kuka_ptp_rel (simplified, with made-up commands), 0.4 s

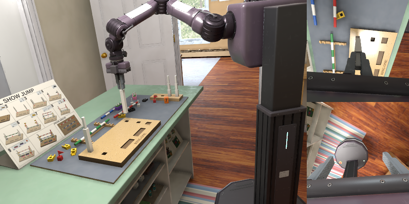R joints 122 36 -106 113 -84 25 165, 419 -135 1100, 0 0 -100, 0 -100 0, 110. L joints 124 33 90 94 67 27 -76, 159 663 1038, 0 0 -100, -54 -84 0, 9. Torso joints 765. Base. Camera -1061 644 1379, 93 -10 -34, -15 -98 -11

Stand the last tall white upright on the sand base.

R: PTP_REL {A1 0.05, A2 0.06, A3 0.08, A4 0.20, A5 -0.02, A6 0.00, A7 0.16}
L: PTP_REL {A1 -1.71, A2 1.73, A3 2.35, A4 -0.36, A5 -1.58, A6 -1.93, A7 -0.76}
L: GRIP(0.3)
